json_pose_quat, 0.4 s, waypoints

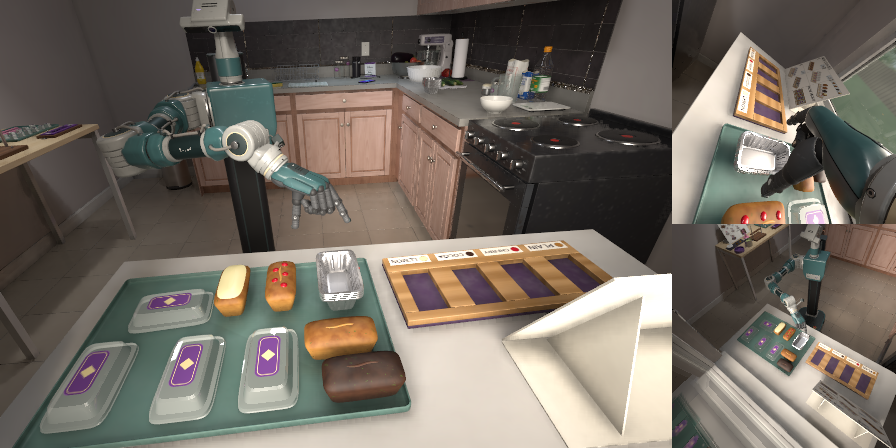R 653 101 164, 18 13 -97, 51 83 21, 72, tips 15 -12 123, 15 105 124, 6 44 75, -10 40 67, -21 39 60. Base. Camera 1278 -65 516, -83 27 -49, 32 95 -4
{"arm": {"position": [0.653, 0.101, 0.164], "rotation": [0.069, 0.276, 0.955, 0.090], "gripper": 0.072, "thumb": [0.015, -0.012, 0.123], "index": [0.015, 0.105, 0.124], "middle": [0.006, 0.044, 0.075], "ring": [-0.010, 0.040, 0.067], "little": [-0.021, 0.039, 0.060]}, "base": [0.000, 0.000, 0.000]}

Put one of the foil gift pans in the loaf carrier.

{"arm": {"position": [0.696, 0.113, 0.167], "rotation": [0.243, 0.138, 0.960, -0.011], "index": [0.016, 0.106, 0.124], "ring": [-0.010, 0.040, 0.066]}}
